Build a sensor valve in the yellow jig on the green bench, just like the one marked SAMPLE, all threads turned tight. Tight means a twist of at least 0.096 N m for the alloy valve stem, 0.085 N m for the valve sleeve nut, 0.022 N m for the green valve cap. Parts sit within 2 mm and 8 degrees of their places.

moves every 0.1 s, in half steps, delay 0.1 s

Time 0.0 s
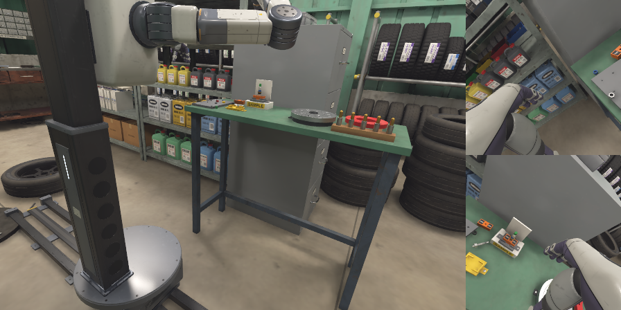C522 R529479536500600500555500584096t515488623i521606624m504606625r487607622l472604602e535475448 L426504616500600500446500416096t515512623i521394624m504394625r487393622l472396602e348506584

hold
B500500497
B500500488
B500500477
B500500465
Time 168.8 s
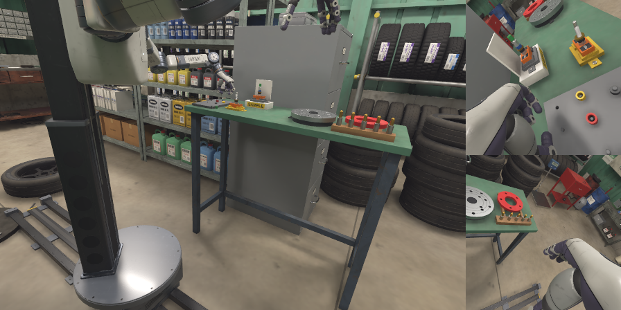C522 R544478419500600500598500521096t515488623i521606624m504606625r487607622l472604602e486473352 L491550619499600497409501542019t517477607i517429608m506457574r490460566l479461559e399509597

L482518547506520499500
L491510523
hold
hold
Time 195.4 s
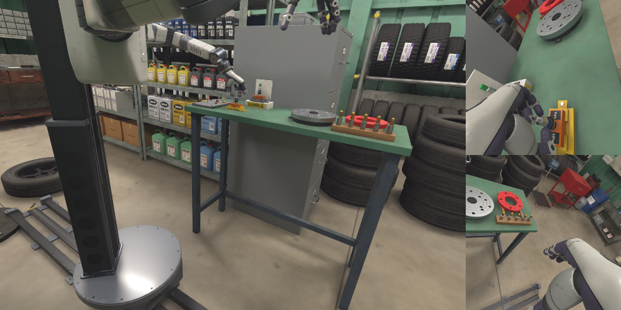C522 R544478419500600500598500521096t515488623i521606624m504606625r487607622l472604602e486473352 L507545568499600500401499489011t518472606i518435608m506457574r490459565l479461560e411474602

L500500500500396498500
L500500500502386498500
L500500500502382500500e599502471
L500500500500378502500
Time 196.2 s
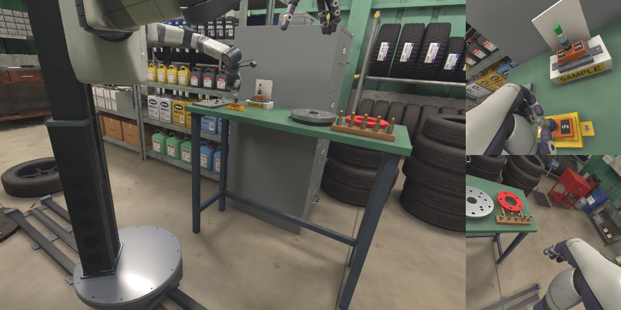C522 R544478419500600500598500522096t515488623i521606624m504606625r487607622l472604602e486473352 L506545568501600500494500400011t518472606i518435608m506457574r490459565l479461560e439475592

Re500502500 L499502496499378504500e576476446
L501500496500378502500e567448445
L502496498500398502500e549450455
L502496500502438500500
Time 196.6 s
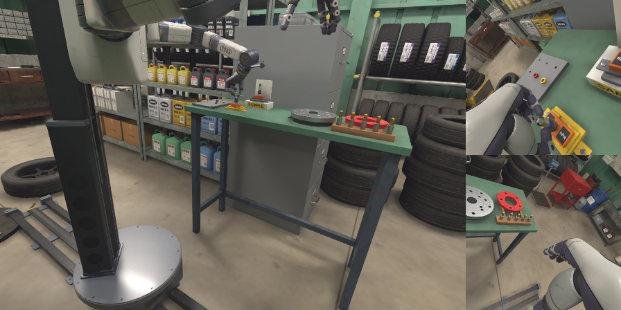C522 R544478419500600500598500521096t515488623i521606624m504606625r487607622l472604602e486473352 L506545567500600500572500430011t518472606i518435608m506457574r490459565l479461560e455470581

L500498500
hold
hold
L500500500498494500500t499496500i500504500
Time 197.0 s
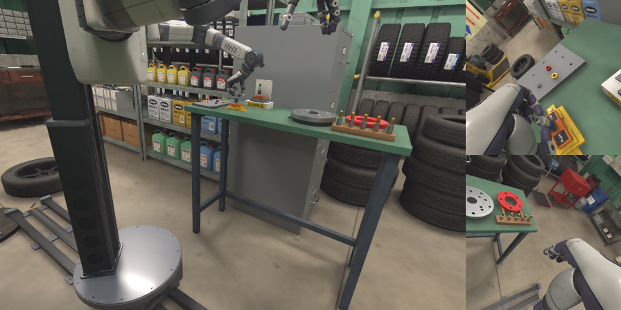C522 R544477419500600500598500521096t515488623i521606624m504606625r487607622l472604602e486473352 L506545567500600500579500438011t518472606i518435608m506457574r490459565l479461560e456469580

L501502496498490502500i500505500e509482489
L501504494498486502500t500496500e524438465
L502500500500484500500t500497500i500505500e528416452
L501496506502482498500i500505500e521430459
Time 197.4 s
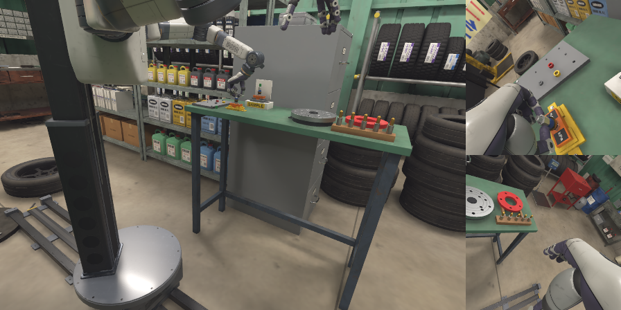C522 R544478419500600500598500521096t515488623i521606624m504606625r487607622l472604602e486473352 L506546566499600499582500443005t517468606i518439608m507457574r490459565l479461560e458466577

L501496506502486498500t500498500i500499500
L500498502500494500500t500500499i500501499
L500500502t501498497i501503497m500500498r500500498l500500498
Lt501496497i501507496m500500497r500500497l501500497
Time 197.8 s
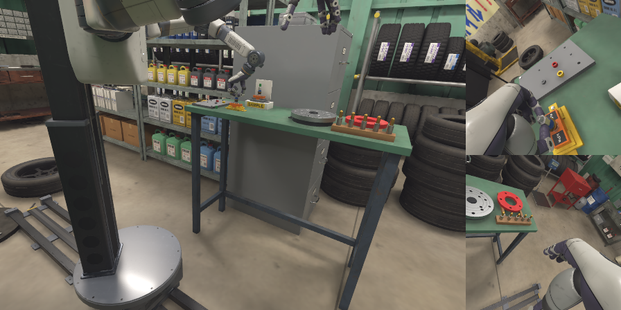C522 R544478419500600500598500521096t515488623i521606624m504606625r487607622l472604602e486473352 L507545567500600500587500450004t517467606i518440608m507457574r490459565l479461560e461457572

L500500500500512500500i501506497m500500497
L500500498500528500500t500495499i501506498m500500497r500500497l501499497e491504511
L498500500500558500500m500500497r500500497e481506523
L498502502500590500500t500495498m500500497l500500498e465508539
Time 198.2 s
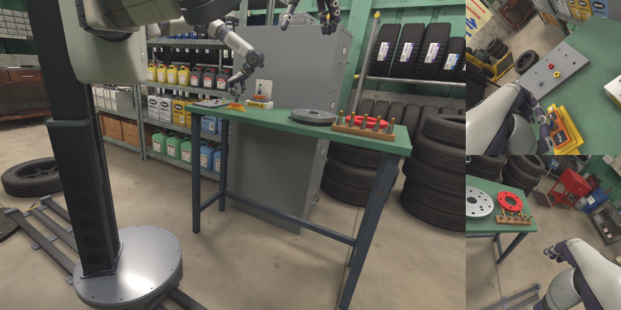C522 R544478419500600500598500521096t515488623i521606624m504606625r487607622l472604602e486473352 L506545567500600500576500436002t518466606i518442608m507456569r490459561l479460556e459457574

L499500504500614500500t500494497i501507497m500500497r500500497l500500498e450516553
L500500502500622500500e436526565
L500502502500622500500t500495498m500500497r500499497l500499498e424532568
L502500502500622498500
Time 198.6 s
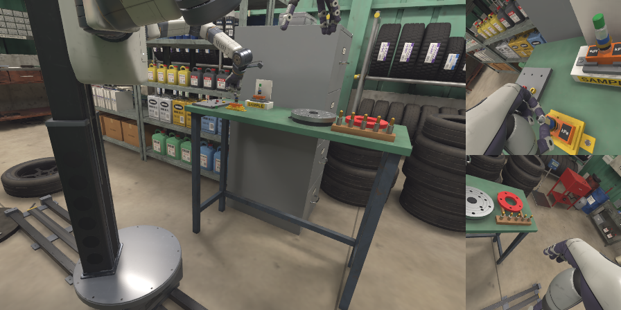C522 R544478419500600500598500522096t515488623i521606624m504606625r487607622l472604602e486473352 L506545568499600500520500402002t518466606i518442608m507456567r490459559l479460554e452460582

L502500502500622498500e402530565
L504500501500622498500m500499498r499499499l500499498
L502502502500624500500e383540558
L502502502500624500500
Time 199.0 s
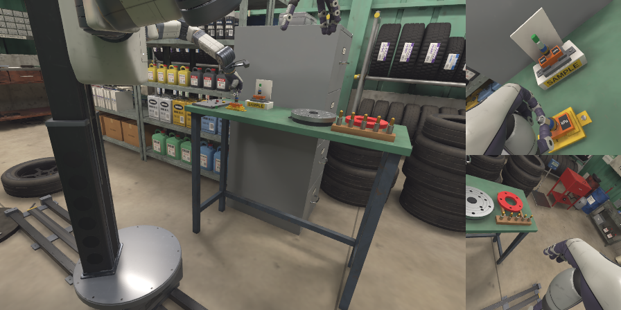C522 R544478419500600500598500521096t515488623i521606624m504606625r487607622l472604602e486473352 L507545568500600500436499423003t518466606i518442608m507456563r490458557l478459551e429467596

L502502502500616500500r500499499
L502502502500606498500
L502502500500596500500
L502502500500586500500e467496506
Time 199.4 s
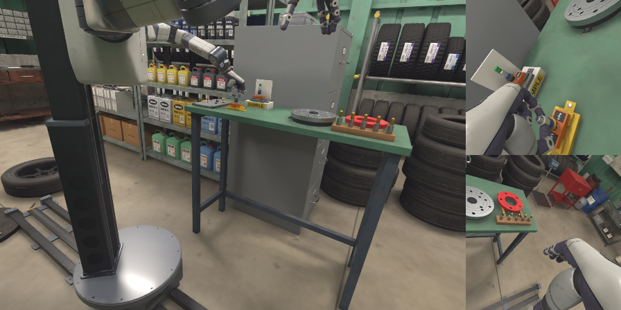C522 R544478419500600500598500521096t515488623i521606624m504606625r487607622l472604602e486473352 L507545568499600500401500484003t518466606i518442608m507455563r490457556l478459551e413470601

L502500500498576500500
L502500500498570500500
L502502500500570500500e498512502
L502500500500570498500
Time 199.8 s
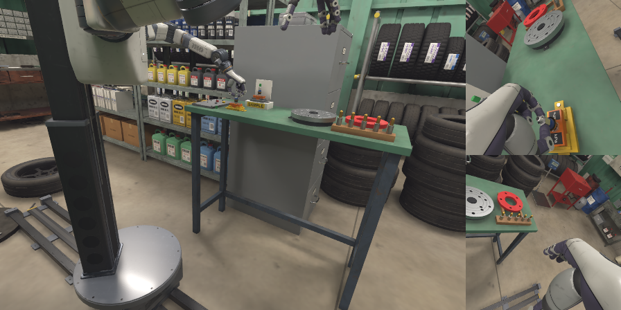C522 R544478419500600500598500521096t515488623i521606624m504606625r487607622l472604602e486473352 L507545568499600500403499525003t518466606i518442608m507455563r490457556l478459551e411469601

L500502500500572500500
L502500500500574500500
L501500496500586500500
L499500496500598498500
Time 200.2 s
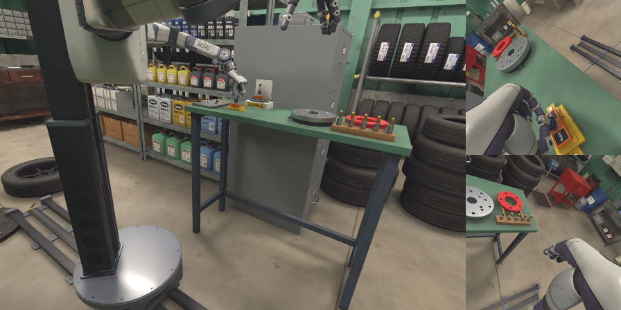C522 R544478419500600500598500521096t515488623i521606624m504606625r487607622l472604602e486473352 L508545568499600500425499566003t518466606i518442608m507455563r490457556l478459551e415473601

L499500496498610498500
L500500498500618500500e597514469
L500500498500622500500
L500500498500624500500e608502449
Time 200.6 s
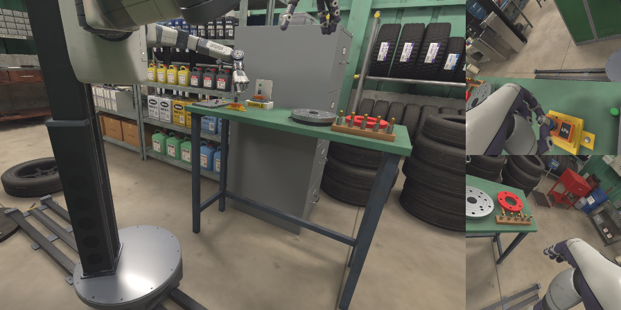C522 R544478419500600500598500521096t515488623i521606624m504606625r487607622l472604602e486473352 L508545567500600500487500599003t518466606i518442608m507455563r490457556l478459551e428477597

L498500498500624500500
L498500498502624500500
L496500499502624500500e580496445
L496500499502624502500
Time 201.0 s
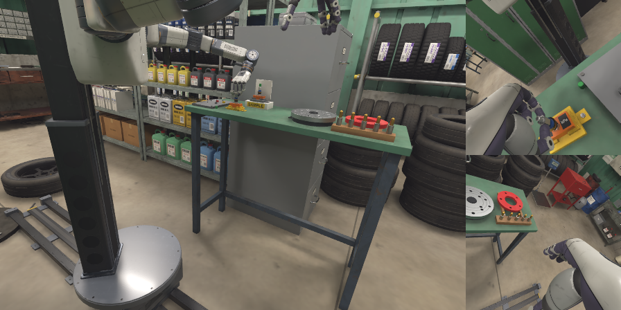C522 R544478419500600500598500521096t515488623i521606624m504606625r487607622l472604602e486473352 L507545567501600499570500571003t518466606i518442608m507455563r490457556l478459551e450478585

L498500500502592502500
L500500502502548502500
hold
hold
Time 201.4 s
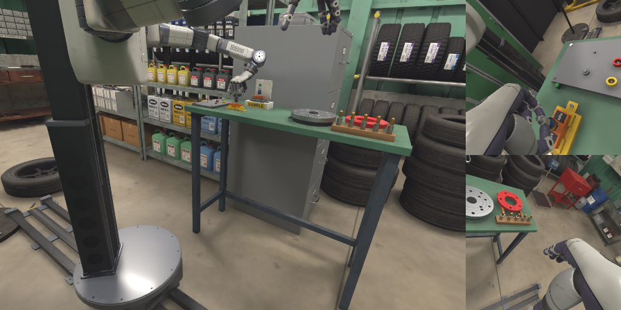C522 R544478419500600500598500521096t515488623i521606624m504606625r487607622l472604602e486473352 L507545567500600500593500537003t518466606i518442608m507455563r490457556l478459551e455477581

hold
hold
Lt500496499i501505498
L500500500500498500500t500499500i500501500
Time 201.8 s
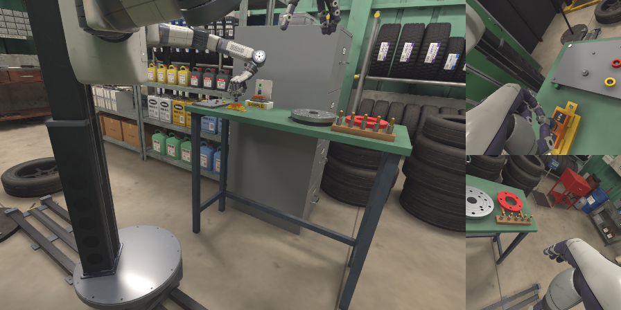C522 R544478419500600500598500521096t515488623i521606624m504606625r487607622l472604602e486473352 L507545567500600500593500537003t518466606i518442608m507455563r490457556l478459551e456477581

L500500500500490500500t500502500i500498500
L500502500500476498500t500504501i499496500
Re500502500 L500502500500440498500t500506500i499494499m500500501r500500501l500500501e477502521
L502500502500406500500t500504500i500494500m500501505r500500503l500501503
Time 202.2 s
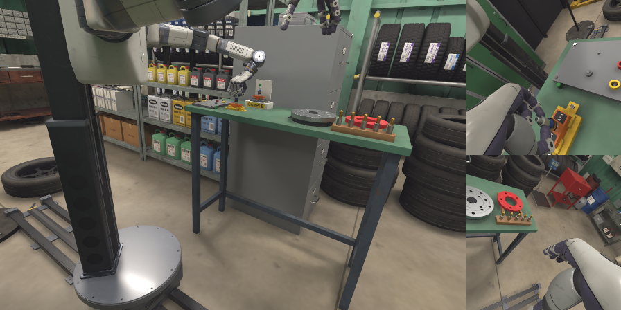C522 R544478419500600500598500521096t515488623i521606624m504606625r487607622l472604602e486473352 L507545567500600500586500552009t518470607i518438608m507455563r490457556l478459551e454477582

L502500502500384500500t500501499i500497499m500500506r500501503
L500500502498380500500i500499500m500500506r500502507l501502506e423500557
L500500502498378498500m500500506r500501504l500500504
L501498504500380498500r500500504l500500503
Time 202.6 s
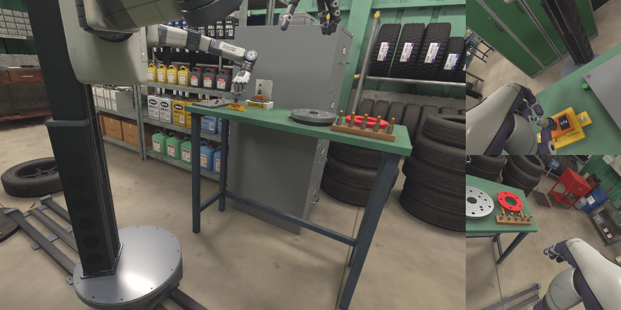C522 R544478419500600500598500521096t515488623i521606624m504606625r487607622l472604602e487474352 L508545567500600500526500597011t518472606i518435608m507456571r490459562l478460557e440477592

L500498502500378500500m500501503r500500502l500500502e394492552
L500498502500378500500r500500502
L500498502498386498500
Re498500500 L498500502500396498500m499500501r500501501l501500501e422476522
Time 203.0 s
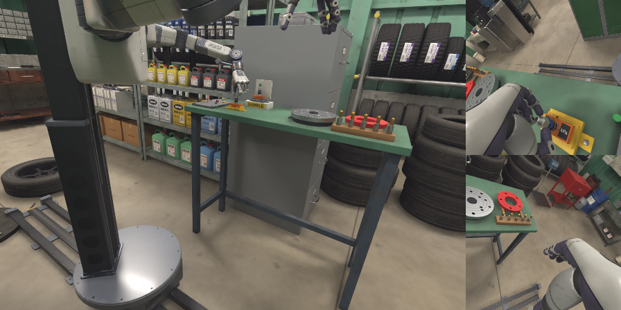C522 R544477419500600500598500522096t515488623i521606624m504606625r487607622l472604602e486473352 L508545568499600501459499591011t518471606i518435608m507457574r490459564l478460558e426476598

L498500502500406498500r500501501
L500500500500418498500
L498502498500428498500r500500501
L498500498500430500500
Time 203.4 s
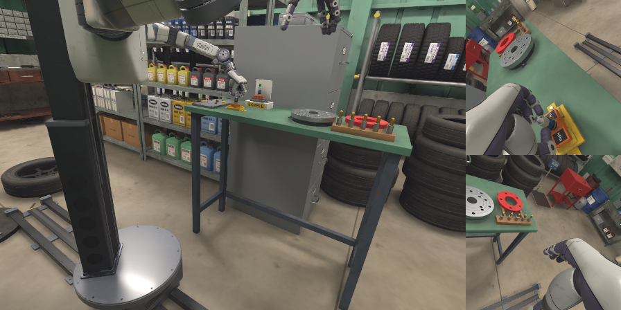C522 R544478419500600500598500522096t515488623i521606624m504606625r487607622l472604602e486473352 L507545568500600500412500548011t518471606i518435608m506457574r490460566l479460559e412472601

L498500498500430500500l500501500e486504502
L500500500500426500500
L500500502500424500500
L500498502500418500500
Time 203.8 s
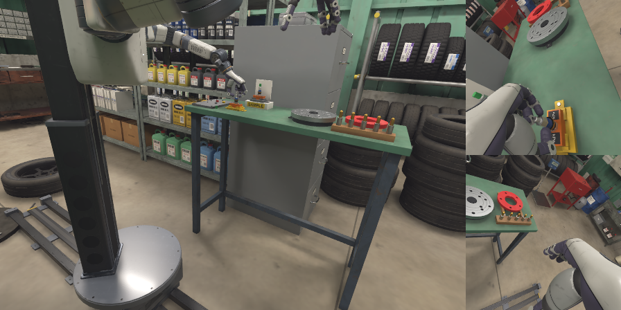C522 R544478419500600500598500521096t515488623i521606624m504606625r487607622l472604602e487474352 L507546568499600500400499509011t518471606i518434608m506457574r490460566l479461559e410472602

L500498502500410498500
L500498500502398498500
L500500500502388500500
L500500498500382500500
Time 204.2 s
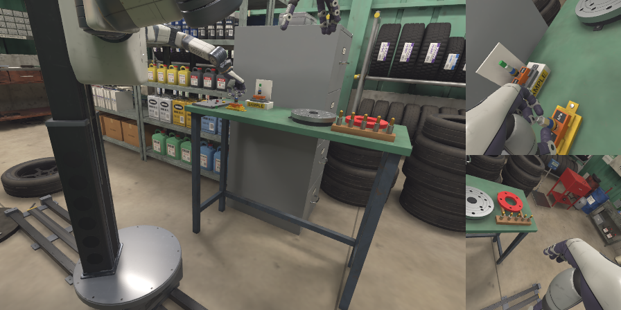C522 R544477419500600500598500521096t515488623i521606624m504606625r487607622l472604602e487474352 L507545568500600500418500443011t518471606i518434608m506457574r490460566l479461559e420473600

L500500500500378500500e608496462
L500500498500378502500
L500500498500376502500
Re500500502 L497504496500378502500e590518450
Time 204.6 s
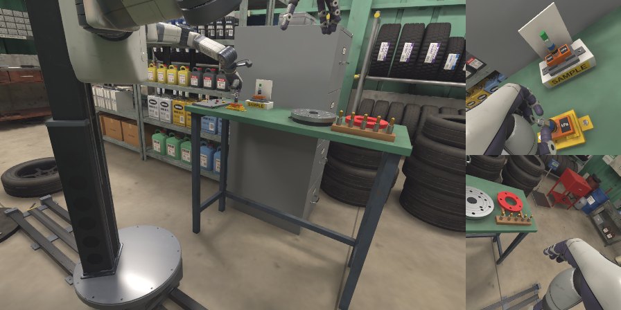C522 R544477419500600500598500522096t515488623i521606624m504606625r487607622l472604602e486473352 L507545568501600499473500404011t518471606i518434608m506457574r490460566l479461559e434473595

L497502496500378502500e580514449
Re500498502 L499502496499378504500e574490448
L499500496499376504500e566466447
L501500496500394502500e552456453
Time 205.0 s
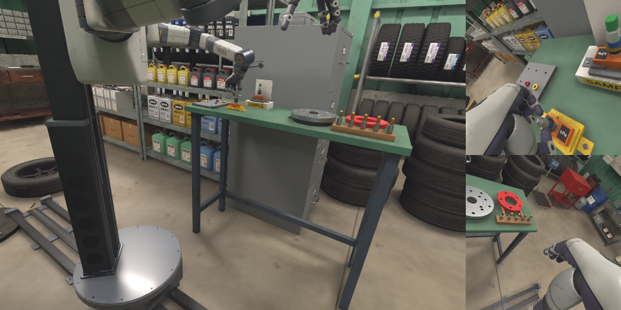C522 R544478419500600500598500521096t515488623i521606624m504606625r487607622l472604602e486473352 L506546567500600500549499413011t518471606i518434608m506457574r490460566l479461559e449475586

L502496498500436500500
L500498500500476500500
L498500500
hold
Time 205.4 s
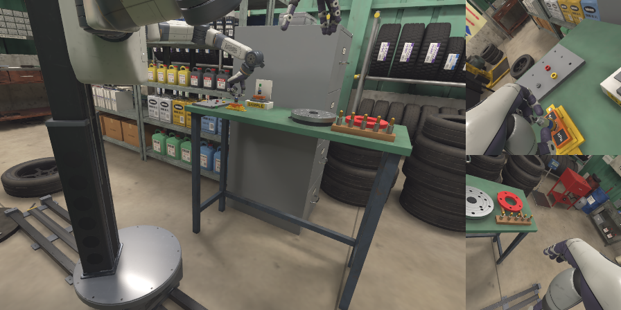C522 R544478419500600500598500522096t515488623i521606624m504606625r487607622l472604602e486473352 L506545567500600500579500438011t518471606i518434608m506457574r490460566l479461559e456470580

L500500500500500500500t500497500i500504500
L502500500500496500500t500495500i501505500
L502500500500490500500i501505500
L501504492498490502500i501505500e515468480
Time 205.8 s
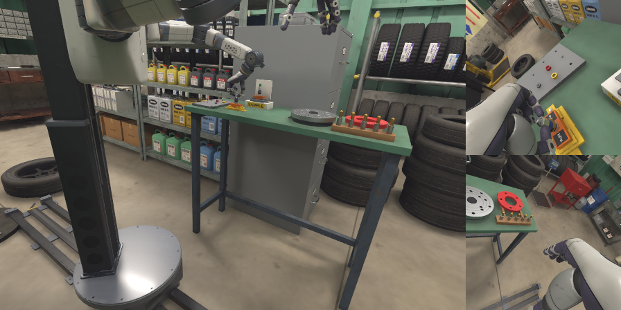C522 R544478419500600500598500521096t515488623i521606624m504606625r487607622l472604602e486473352 L507545567500600500579500439006t518468606i518438608m506457574r490460566l479461559e456470580

L499506490498488502500i500505500e530420454
L500496502500486500500t500502500i500501499e531402443
L501492508502488498500t500501499i500502498m500500499r500500499
Lt501497498i501504497m501500497r500500497l500499498
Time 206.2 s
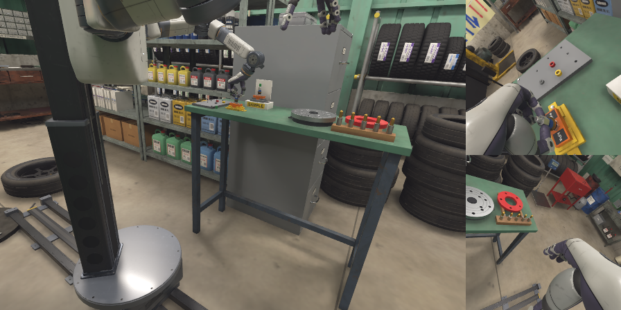C522 R544478419500600500598500521096t515488623i521606624m504606625r487607622l472604602e486473352 L507545567500600500585500447005t518468606i518441608m506457574r490460566l479461559e461456572

Lt501495497i501506497l501500497
L499502504500506500500t500496498m500500497r500500497l501499497e493510511
L500502502500522500500t500495498i501506497m500500497r500500497l501499497e490512515
L498502500500546500500m500500497r500500497e481512525
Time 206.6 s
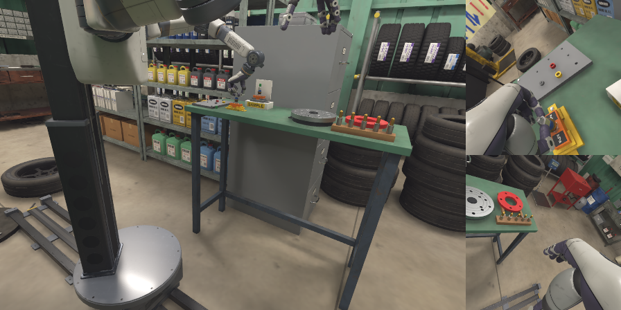C522 R544478419500600500598500522096t515488623i521606624m504606625r487607622l472604602e486473352 L506545567500600500584500445003t518467605i519442607m506457571r490460563l479461556e461457572

L498502500500578500500m500500497r500500497l500500498e472506532
L498502502500604500500i501507497m500500497r500500497l500500498e458512546
L501502504500620500500e439520560
L501500504500624500500m500500497r500499497l500499498e426530568
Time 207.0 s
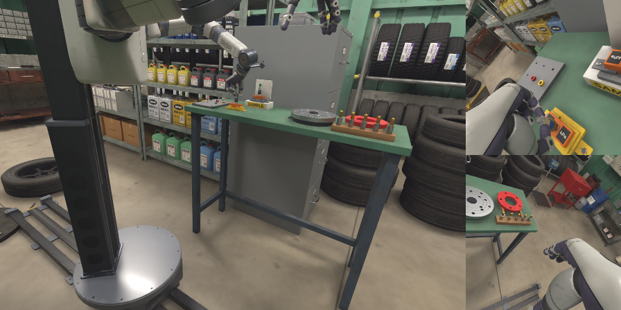C522 R544478419500600500598500522096t515488623i521606624m504606625r487607622l472604602e486473352 L506545568500600500535500406002t518466606i519441607m506457567r490460559l479460553e453460581

L500502502500622500500e414534570
L502502502500622498500
L502502502500622498500t499496498m500499498r499499499l500499499e392530565
L502500502500624500500
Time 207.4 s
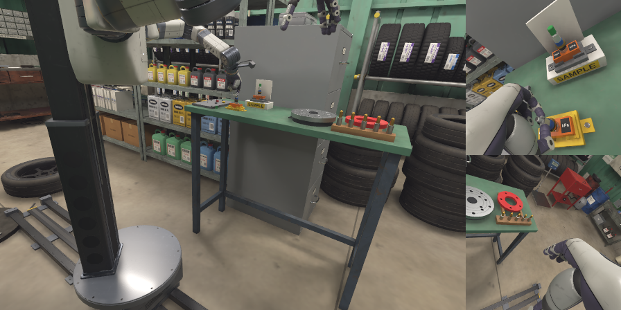C522 R544478419500600500598500522096t515488623i521606624m504606625r487607622l472604602e486473352 L506545568500600500466500406002t518466606i518441608m506457565r490459557l479459552e441464590

L502502502500622500500
L504500501500618500500m500499499r500498499
L502500502500610498500
L502502500500600500500e439502514
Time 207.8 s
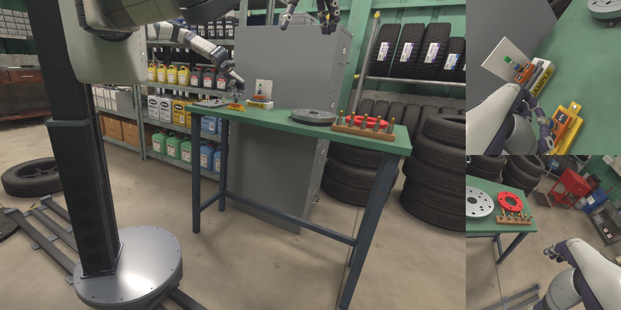C522 R544478419500600500598500522096t515488623i521606624m504606625r487607622l472604602e486473352 L507545568499600500410499457003t518466606i518441608m506455563r490457556l478458551e420468599

L502502500498588500500
L502500500498578500500
L502500500498570500500
L502502502500568500500
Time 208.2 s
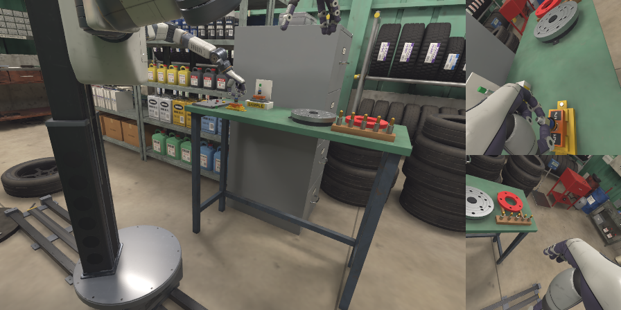C522 R544478419500600500598500521096t515488623i521606624m504606625r487607622l472604602e486473352 L507545568499600500401499517003t518466606i518441608m506455562r490457556l478458551e412468601

L502502500500568500500e506524501
L502500500500568498500
L500500498500570500500
L500500498500580500500
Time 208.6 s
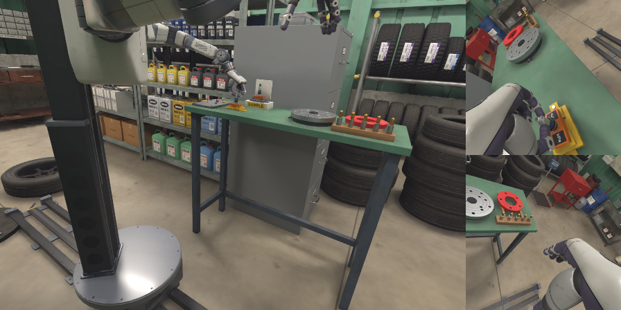C522 R544478419500600500598500521096t515488623i521606624m504606625r487607622l472604602e486473352 L508545568500600500418500557003t518466606i518441608m506455562r490457556l478458551e414472601

L499500496500592500500
L500500498498604498500
L500500498498614498500
L500502498500620500500e602514462
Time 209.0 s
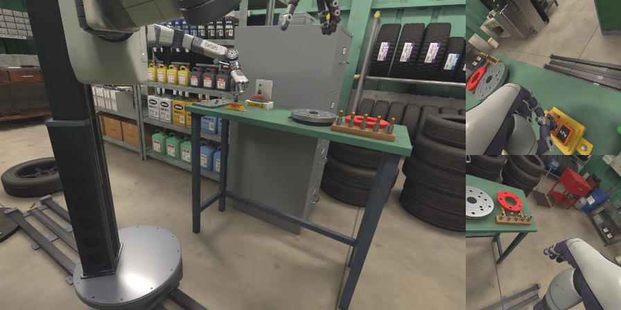C522 R544478419500600500598500521096t515488623i521606624m504606625r487607622l472604602e486473352 L508545568500600500469500595003t518466606i518441608m506455562r490457556l478458551e425477598

L499502496500622500500
L499500496502624500500
L498500498500624500500e599500443
L498500498502624500500
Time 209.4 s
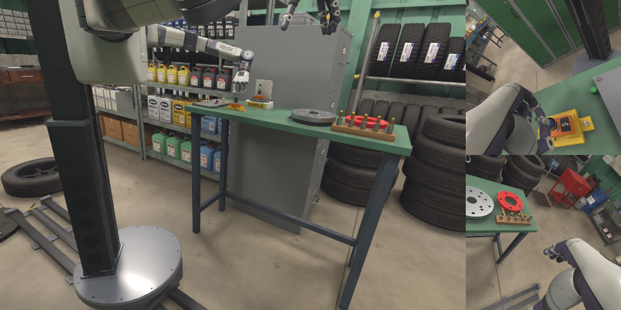C522 R544478419500600500598500521096t515488623i521606624m504606625r487607622l472604602e486473352 L508545567501600499546500589003t518466606i518441608m506455562r490457556l478458551e444478589

L496500501502624502500
L496500501502610502500e553490457
L498500502502570502500
hold
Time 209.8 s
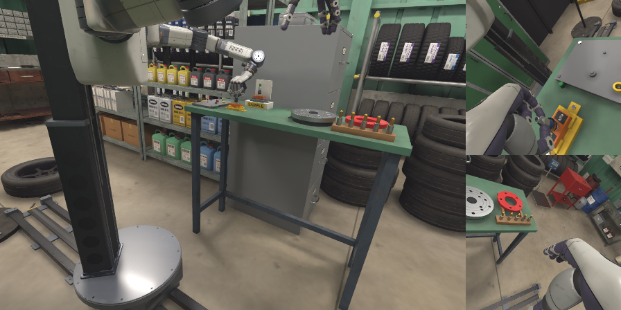C522 R544478419500600500598500522096t515488623i521606624m504606625r487607622l472604602e486473352 L507545567500600500592500539003t518466606i518441608m506455562r490457556l478458551e455477581

hold
L500500502500500500500
L500500500
Lt499497499
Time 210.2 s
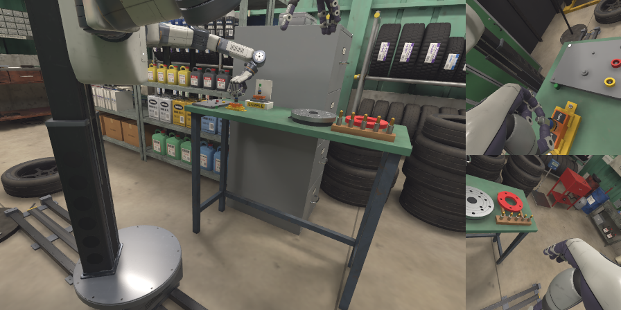C522 R544478419500600500598500522096t515488623i521606624m504606625r487607622l472604602e486473352 L507545567500600500593500537003t518466606i518441608m506455562r490457556l478458551e456477580

Lt500499499i501503498
Lt500501500i500499500
L500500500500492500500t500503501i500497500
L500500500500482500500t500505501i499495500
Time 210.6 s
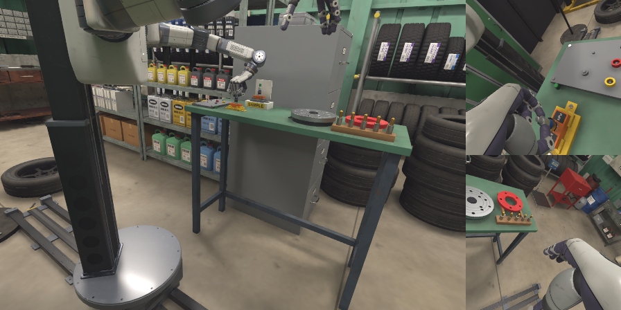C522 R544478419500600500598500521096t515488623i521606624m504606625r487607622l472604602e486473352 L507545567500600500593500538005t518468606i518440608m506455562r490457556l478458551e455477581

L500500502500450500500t500505501
L502500502500414498500t499502499i499496500m500501503r500502502l500501502
L503502504500386498500m500502507r500501504l501502503e440504548
L500500502498376500500i500499500m500501508r500502507l501502505
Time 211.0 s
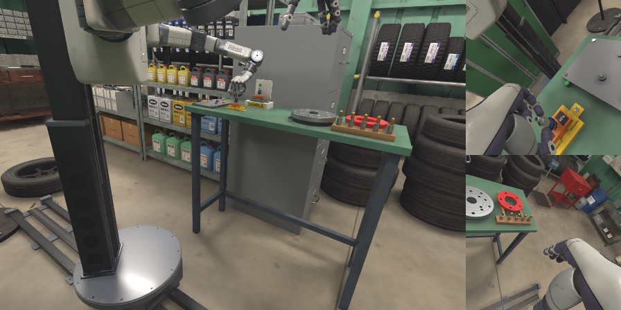C522 R544478419500600500598500521096t515488623i521606624m504606625r487607622l472604602e486473352 L507545567500600501572499569011t518472606i518435608m506456564r490458557l478459552e452478583

L500500502498374500500m500501507l500501503
L500498502498374500500m500500505r500500504e395496558
L500500502500374498500t500500501r500500502l500500502
Re500502500 L500498502500374498500r500500502e389482545
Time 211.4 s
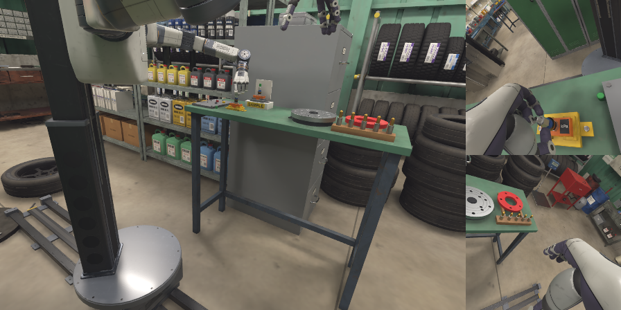C522 R544478419500600500598500521096t515488623i521606624m504606625r487607622l472604602e486473352 L508545568499600500499500600010t517471606i518435608m506457573r490459563l478460556e436478594

L498498502500382498500m500500501
L498498502500392498500r500500502l500500502e420476521
L498500500500404498500r500501501
L500500498500416498500r500501501
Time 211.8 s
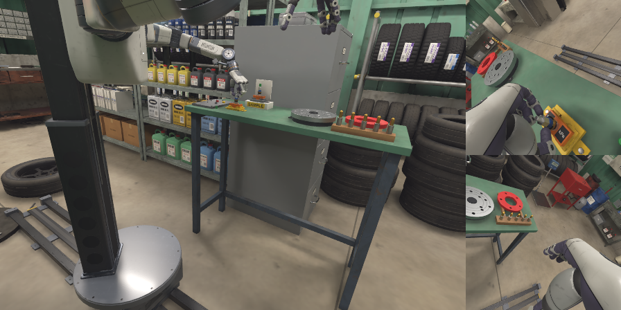C522 R544478419500600500598500521096t515488623i521606624m504606625r487607622l472604602e486473352 L507545568499600501426499567010t517471607i518435608m506457574r490459566l478461559e415474601

L500500498500424498500l501500501e472480504
L500500500500428500500
L498500500498428500500e488502502
L498500500498426500500e490520503
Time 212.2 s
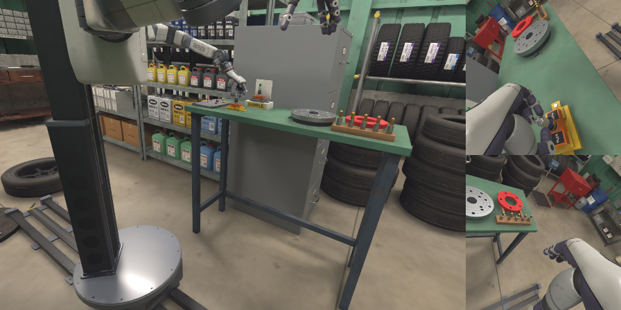C522 R544478419500600500598500521096t515488623i521606624m504606625r487607622l472604602e486473352 L507545568500600500405499531010t517471607i518435608m506457574r490460566l479461559e412471602

L498500502500422500500
L500498502502416500500
L500500500502404498500
L502500500500392498500
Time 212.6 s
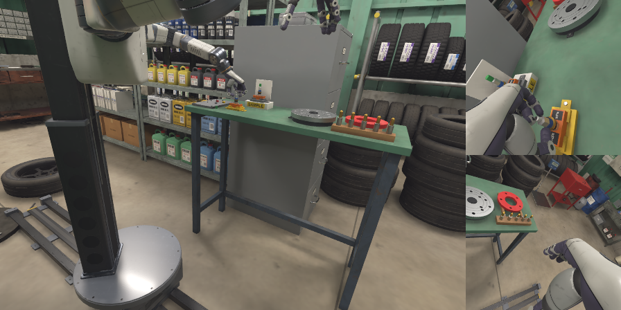C522 R544478419500600500598500522096t515488623i521606624m504606625r487607622l472604602e486473352 L507545568499600500404499472010t517471607i518435608m506457574r490460566l479461559e413474601

L502500500500382498500e590500476
L500500500500376500500
L498500500502372502500
L497498496500380502500e605504454
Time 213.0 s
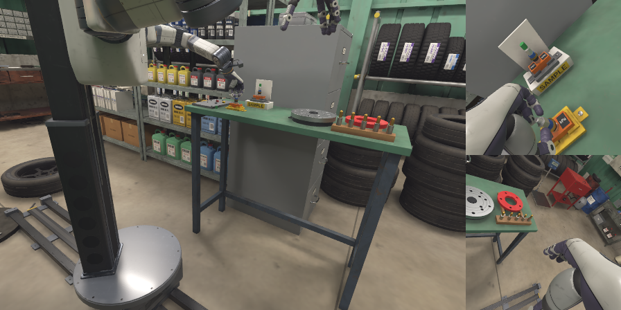C522 R544478419500600500598500521096t515488623i521606624m504606625r487607622l472604602e487474352 L507545568501600499443500418010t517471607i518435608m506457574r490460566l479461559e425474598

L499500496500420502500
L500500498500462502500
hold
L498500500500498502500
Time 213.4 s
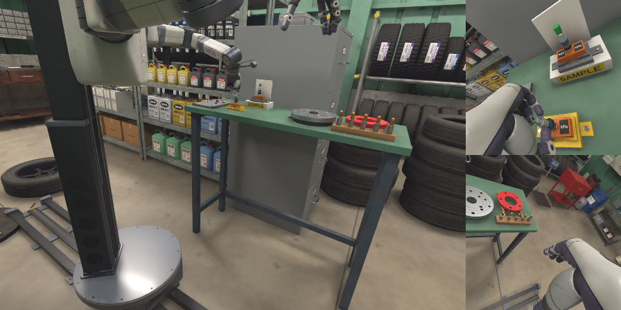C522 R544478419500600500598500521096t515488623i521606624m504606625r487607622l472604602e487474352 L507545568501600500485500401010t517471607i518435608m506457574r490460566l479461559e439475592

hold
hold
L500500500500492500500t500495500i500505500
L498500498500484500500
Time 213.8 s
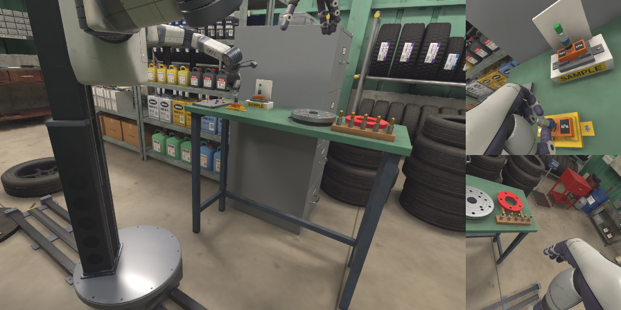C522 R544478419500600500598500521096t515488623i521606624m504606625r487607622l472604602e487474352 L507545568500600500486500401010t517471607i518435608m506457574r490460566l479461559e440475592

L498500498500486500500i500505500
L500500500i501505500
L502500500500498500500i501505500
L500502500500502500500t500502499i500501499
